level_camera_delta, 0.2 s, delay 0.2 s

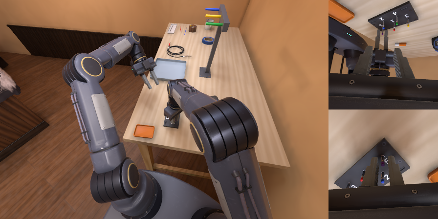R 54 589 392, 0 100 -1, -73 0 -68, 16. L -55 462 521, 46 71 -54, 76 0 65, 36. Camera 627, 0 79 62, 100 0 0

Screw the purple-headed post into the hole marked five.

R501500500500400500500 L500500500
